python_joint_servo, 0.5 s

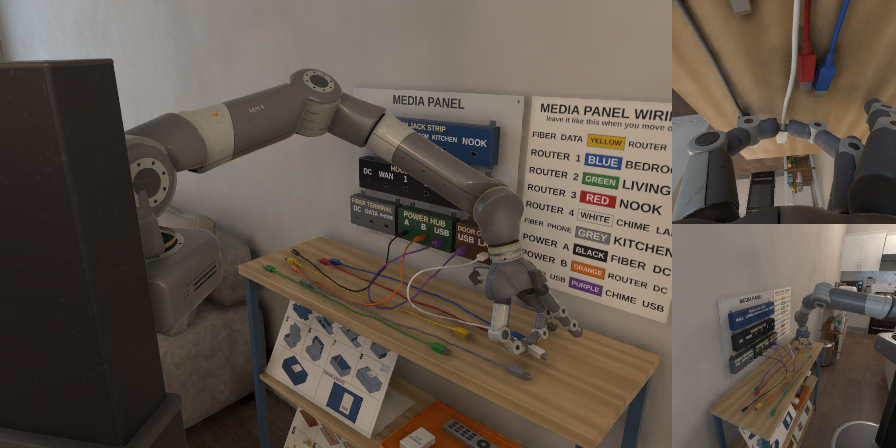R joints 24 77 -54 80 -115 -49 154, 357 -606 28, -20 -28 -94, 72 -69 5, 8, tips 0 -18 158, 30 109 168, 0 14 160, -30 104 173. Torso joints 808. Base. Camera -561 -465 582, 92 23 -33, 23 -97 -3
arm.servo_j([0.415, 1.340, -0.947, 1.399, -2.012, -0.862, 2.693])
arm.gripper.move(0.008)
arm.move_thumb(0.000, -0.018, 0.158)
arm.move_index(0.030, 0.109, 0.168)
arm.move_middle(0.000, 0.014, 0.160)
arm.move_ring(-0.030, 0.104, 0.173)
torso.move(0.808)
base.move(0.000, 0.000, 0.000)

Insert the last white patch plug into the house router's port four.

arm.servo_j([0.409, 1.326, -0.957, 1.406, -2.015, -0.876, 2.696])
arm.gripper.move(0.000)
arm.move_thumb(0.000, -0.010, 0.154)
arm.move_index(0.030, 0.095, 0.175)
arm.move_middle(0.000, 0.003, 0.155)
arm.move_ring(-0.030, 0.107, 0.170)
